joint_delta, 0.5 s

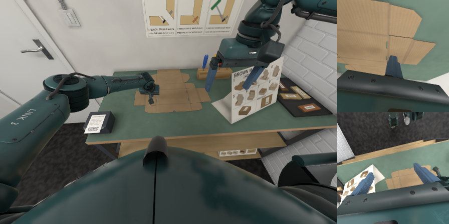R joints 119 54 -96 119 -66 97 -114, 363 -205 371, 0 0 -100, 0 100 0, 110. L joints 80 6 -111 51 71 -48 52, 659 60 76, 46 -2 -89, 11 99 4, 0. Torso joints 464. Base. Head -4 51. Camera 105 -6 586, 62 -5 -78, -8 -100 0

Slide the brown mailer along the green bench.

R499501500500500499499500 L484456499435477510568501 B500500500
